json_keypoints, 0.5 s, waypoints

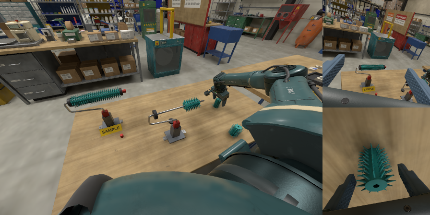R 413 -691 52, -4 -39 -92, 99 -13 1, 76. L 207 340 563, 85 -52 -7, -51 -86 4, 110. Base. Head -29 44. Camera 101 -40 554, 63 -35 -69, -49 -87 0
{"right": {"points": [418.1, -644.3, 162.4, 365.3, -684.6, 51.4, 460.9, -696.7, 52.2]}, "left": {"points": [104.1, 402.1, 571.7, 173.2, 284.5, 565.7, 240.0, 395.9, 560.8]}, "base": [0.0, 0.0, 0.000], "head": [-0.511, 0.765]}

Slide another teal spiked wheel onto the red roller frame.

{"right": {"points": [418.3, -644.3, 162.5, 371.9, -685.5, 51.5, 455.5, -696.2, 52.5]}, "left": {"points": [103.9, 402.1, 571.6, 173.0, 284.5, 565.7, 239.8, 396.0, 560.8]}, "head": [-0.508, 0.764]}
